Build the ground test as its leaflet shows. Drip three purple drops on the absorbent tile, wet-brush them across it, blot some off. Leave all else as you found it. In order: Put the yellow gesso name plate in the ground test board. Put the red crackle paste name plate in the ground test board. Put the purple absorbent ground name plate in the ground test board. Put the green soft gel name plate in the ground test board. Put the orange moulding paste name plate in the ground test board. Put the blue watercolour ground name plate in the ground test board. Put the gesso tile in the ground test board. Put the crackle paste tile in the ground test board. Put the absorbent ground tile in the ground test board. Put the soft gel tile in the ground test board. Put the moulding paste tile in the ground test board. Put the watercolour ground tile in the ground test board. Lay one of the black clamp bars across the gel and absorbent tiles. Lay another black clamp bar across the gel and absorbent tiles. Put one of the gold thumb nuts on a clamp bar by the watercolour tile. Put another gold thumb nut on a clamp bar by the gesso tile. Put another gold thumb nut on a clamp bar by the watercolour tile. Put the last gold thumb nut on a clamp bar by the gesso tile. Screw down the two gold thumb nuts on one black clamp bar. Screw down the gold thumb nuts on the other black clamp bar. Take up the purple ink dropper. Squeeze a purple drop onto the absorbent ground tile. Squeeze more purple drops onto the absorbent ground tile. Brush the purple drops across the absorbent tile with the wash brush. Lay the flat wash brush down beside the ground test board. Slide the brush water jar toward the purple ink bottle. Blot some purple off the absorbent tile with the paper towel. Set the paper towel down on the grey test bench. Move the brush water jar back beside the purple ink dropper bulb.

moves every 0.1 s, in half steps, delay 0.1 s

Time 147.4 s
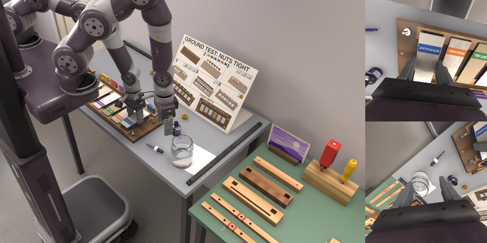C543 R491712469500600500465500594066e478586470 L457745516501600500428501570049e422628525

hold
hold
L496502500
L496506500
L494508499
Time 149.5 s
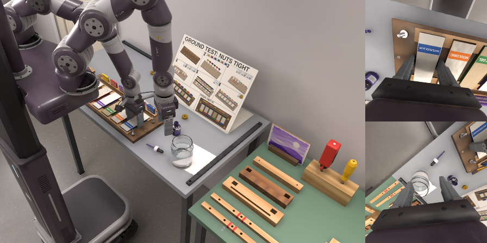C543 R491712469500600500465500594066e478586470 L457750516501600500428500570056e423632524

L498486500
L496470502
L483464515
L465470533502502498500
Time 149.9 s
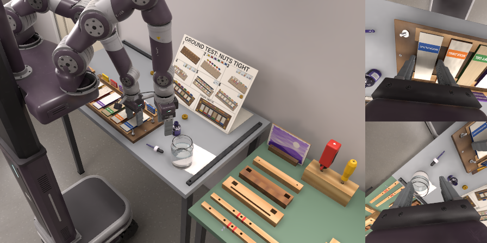C543 R491712469500600500465500594066e478586470 L457746516502600501428501570055e422629524

L454480544502502498503
L450488546502500498500
L459494539504500498500
L470496527
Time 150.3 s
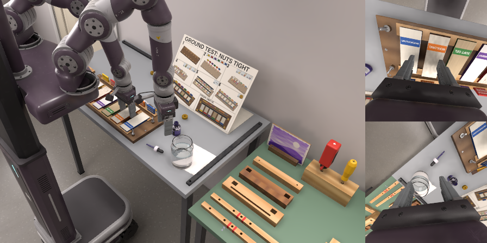C543 R491712469500600500465500594066e478586470 L447742525503600502429501570058e419621528

L483498515
hold
L496498500
hold
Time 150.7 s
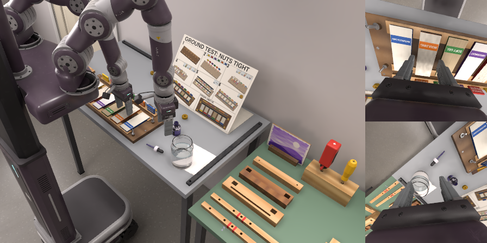C543 R491712469500600500465500594066e478586470 L445742528503600503429500570058e418620530

hold
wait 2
L498500502
L498504502
L500508502
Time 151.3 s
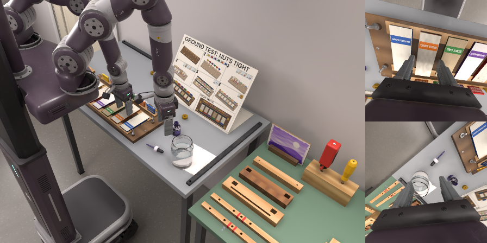C543 R491712469500600500465500594066e478586470 L445742528503600503429500571058e418620530

L500510502
L498510500
L498510500
L498510500
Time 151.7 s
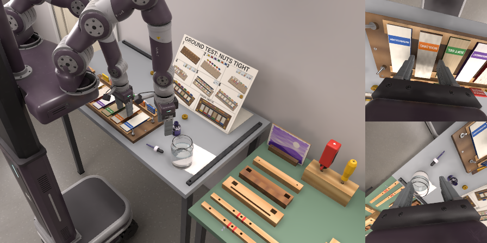C543 R491712469500600500465500594066e478586470 L445745528503600503429500570058e419622530

L498510502
L498510502
L498510500
L498510500
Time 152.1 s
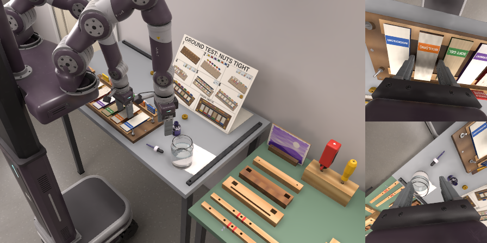C543 R491712469500600500465500594066e478586470 L445747528503600503429500570058e419624530

L500508500
L498504500
hold
hold
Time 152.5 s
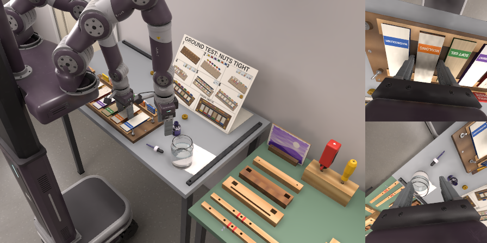C543 R491712469500600500465500594066e478586470 L445749528503600503429500570058e420626530

hold
L498498502500500500460
L498498502500500500460
L498500500500500500490
L498500500500500500490
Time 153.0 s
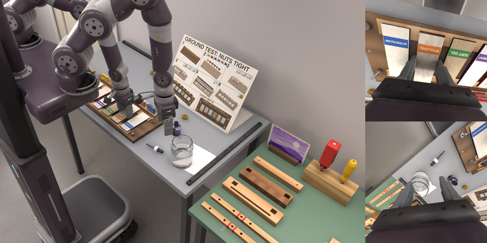C543 R491712469500600500465500594066e478586470 L445749528503600503429500570049e420626530

L496500500500500500490
L494500497
L492500497
hold
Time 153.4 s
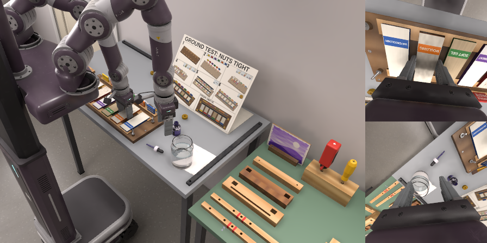C543 R491712469500600500465500594066e478586470 L445749528503600503429500570049e420626530

hold
L498500500498500502500
L498502500496500504500
L498502500496500504500
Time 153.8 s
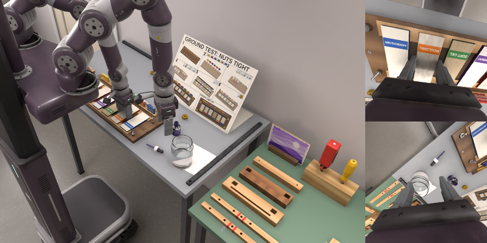C543 R491712469500600500465500594066e478586470 L445749528502600502429500570049e420626530

L498502500
hold
hold
hold
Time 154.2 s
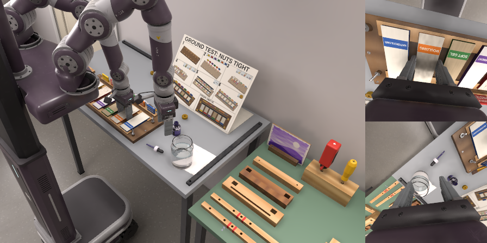C543 R491712469500600500465500594066e478586470 L445750528501600500429500570049e421627531

hold
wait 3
L498500500498500500510
L498500500498500500506
hold
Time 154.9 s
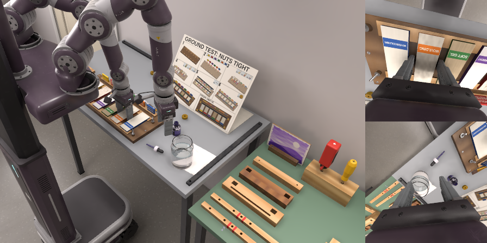C543 R491712469500600500465500594066e478586470 L444750528500600500429501570059e421627531

hold
L498488500
L498470500
L498450500
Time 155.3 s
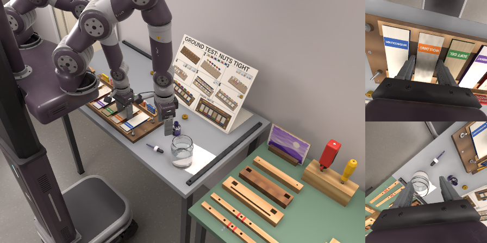C543 R491712469500600500465500594066e478586470 L445747528501600500429501570055e420624532

L498434500
L498436502
L498450502
L496470500502500502500
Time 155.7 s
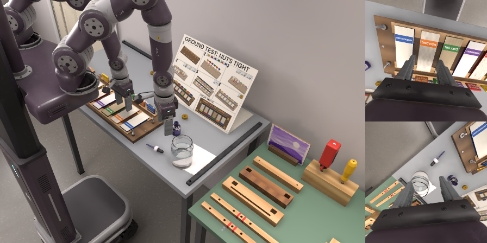C543 R491712469500600500465500594066e478586470 L445736528501600499429501570055e418615532

L498486500
hold
hold
hold
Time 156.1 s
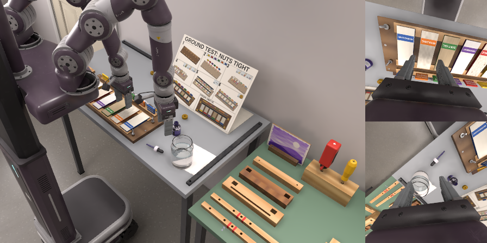C543 R491712469500600500465500594066e478586470 L445733528500600500429500570055e417612532

B504499500
B516496500
B532492501
B543489501
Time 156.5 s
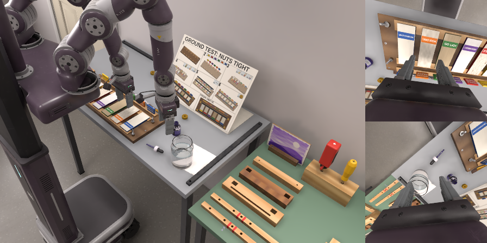C543 R494712470501600500465500594066e480586472 L447733529501600501429500570055e419612533

B547488501
B542489501
B530492500
B514497500
